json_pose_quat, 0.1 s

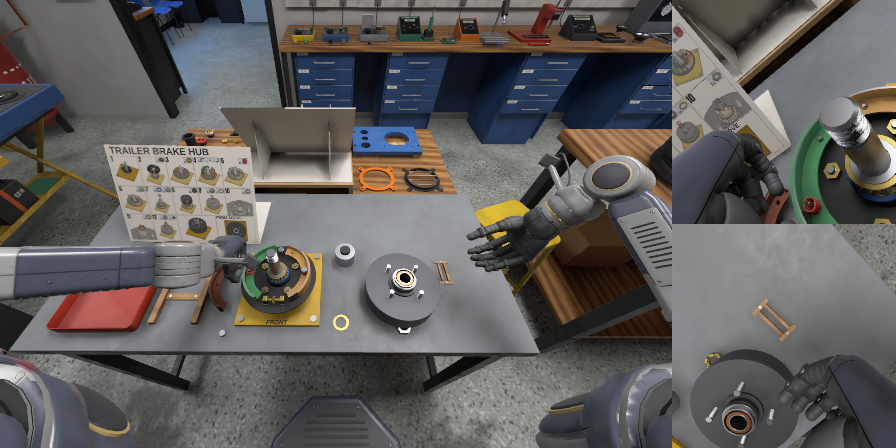R 431 -300 226, -5 90 -43, 8 -43 -90, 64, tips 15 8 124, 21 86 126, 4 86 125, -12 86 122, -28 89 109. L 435 234 121, 0 0 -100, -100 0 0, 11, tips 18 -29 106, 18 -66 108, 6 -44 74, -10 -42 64, -22 -41 58. Base. Head 0 50. Camera 111 -1 678, 64 0 -77, 0 -100 0
{"right": {"position": [0.431, -0.300, 0.226], "rotation": [0.532, -0.846, -0.044, 0.000], "gripper": 0.064, "thumb": [0.015, 0.008, 0.124], "index": [0.021, 0.086, 0.126], "middle": [0.004, 0.086, 0.125], "ring": [-0.012, 0.086, 0.122], "little": [-0.028, 0.089, 0.109]}, "left": {"position": [0.435, 0.234, 0.121], "rotation": [0.000, -0.705, 0.709, 0.003], "gripper": 0.011, "thumb": [0.018, -0.029, 0.106], "index": [0.018, -0.066, 0.108], "middle": [0.006, -0.044, 0.074], "ring": [-0.010, -0.042, 0.064], "little": [-0.022, -0.041, 0.058]}, "base": [0.000, 0.000, 0.000], "head": [-0.001, 0.871]}

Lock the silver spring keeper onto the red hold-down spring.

{"right": {"position": [0.430, -0.300, 0.226], "rotation": [0.532, -0.846, -0.044, -0.001], "middle": [0.004, 0.087, 0.125]}, "left": {"position": [0.406, 0.256, 0.121], "rotation": [0.001, -0.705, 0.709, 0.001], "gripper": 0.012, "thumb": [0.018, -0.028, 0.106], "middle": [0.006, -0.044, 0.073], "ring": [-0.010, -0.041, 0.065], "little": [-0.022, -0.040, 0.058]}}
